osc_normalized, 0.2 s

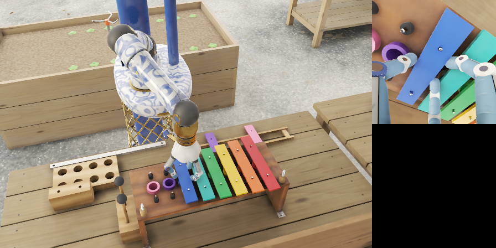R 615 33 191, 1 -2 -100, 0 100 -2, 46, tips 0 -38 146, 24 14 145, -22 15 145. Base. Camera 1298 -126 1040, -72 17 -67, 26 97 -3

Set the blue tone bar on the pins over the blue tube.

[-0.002, 0.000, 0.016, 0.000, 0.000, 0.000, 0.26, 0.000, 0.000, 0.000, 0.008, 0.007, 0.004, -0.010, 0.004, 0.001, 0.000, 0.000, 0.000]
